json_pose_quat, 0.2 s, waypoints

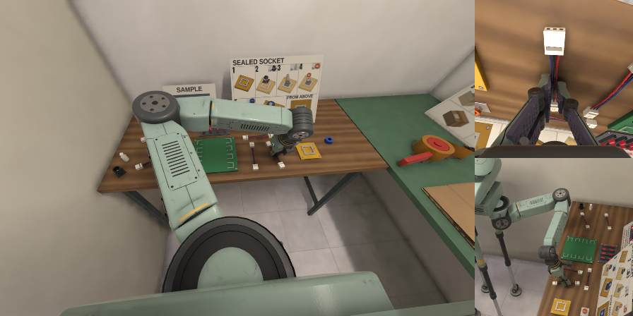R 645 -208 804, 37 2 -93, -22 97 -7, 8. Base. Camera 230 -7 1324, 60 -6 -79, -9 -100 0
{"arm": {"position": [0.645, -0.208, 0.804], "rotation": [0.186, -0.114, 0.976, -0.014], "gripper": 0.008}, "base": [0.000, 0.000, 0.000]}

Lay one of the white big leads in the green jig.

{"arm": {"position": [0.645, -0.206, 0.830], "rotation": [0.186, -0.110, 0.976, -0.015], "gripper": 0.000}}
